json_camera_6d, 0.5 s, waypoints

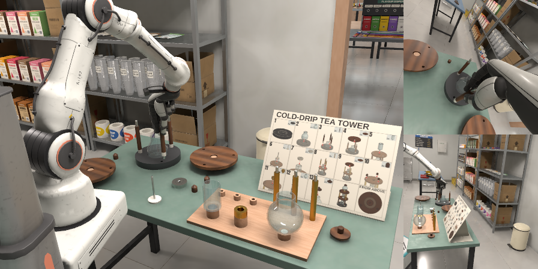R -161 -22 1472, 4 91 41, -50 -34 80, 6, tips 21 51 176, 34 77 178, 8 81 178, -14 61 80, -31 59 72. Camera 731, -5 -92 -39
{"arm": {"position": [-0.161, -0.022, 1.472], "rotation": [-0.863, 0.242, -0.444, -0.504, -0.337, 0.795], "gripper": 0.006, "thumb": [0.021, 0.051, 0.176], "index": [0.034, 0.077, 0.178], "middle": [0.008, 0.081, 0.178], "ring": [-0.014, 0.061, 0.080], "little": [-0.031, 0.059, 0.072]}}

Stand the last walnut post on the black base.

{"arm": {"position": [-0.177, -0.021, 1.490], "rotation": [-0.863, 0.246, -0.442, -0.504, -0.348, 0.790], "gripper": 0.000, "thumb": [0.023, 0.066, 0.172], "index": [0.032, 0.069, 0.175], "middle": [0.008, 0.073, 0.175], "ring": [-0.014, 0.061, 0.079], "little": [-0.030, 0.059, 0.073]}}
